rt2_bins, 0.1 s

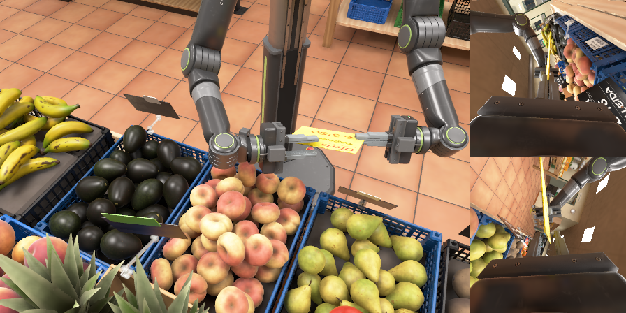R 481 -223 286, 20 98 -10, -40 17 90, 26. L 485 -89 265, -39 -92 -1, 42 -17 -89, 1. Camera 941 -562 880, -63 20 -75, 33 94 -2

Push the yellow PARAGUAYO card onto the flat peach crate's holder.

0 126 138 127 121 127 133 196 121 126 126 129 124 120 255
